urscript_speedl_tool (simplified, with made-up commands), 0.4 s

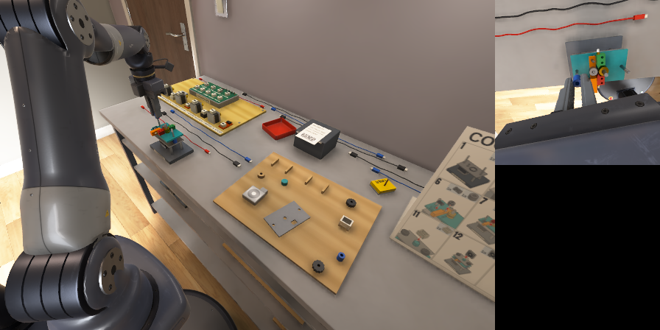R -315 383 695, 0 100 1, 83 0 -56, 14. Base. Camera 522, 0 67 74, 100 0 0

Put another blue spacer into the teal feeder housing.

speedl(in_tool([0.000, -0.001, 0.034, 0.00, 0.00, 0.00]), a=5)
rq_move(240)
set_base([0.000, 0.000, 0.000])
